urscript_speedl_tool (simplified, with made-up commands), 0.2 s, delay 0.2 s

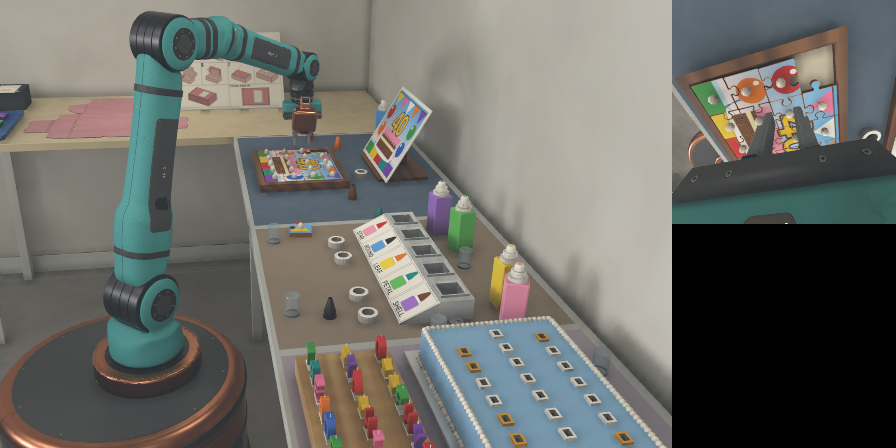R -86 636 1996, 1 100 0, 99 -1 16, 27. Base. Camera 710, 1 41 91, 100 -2 0

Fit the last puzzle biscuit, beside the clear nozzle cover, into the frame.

speedl(in_tool([-0.235, -0.029, -0.011, 0.01, 0.02, -0.05]), a=5)
rq_move(192)
set_base([0.000, 0.000, 0.00])
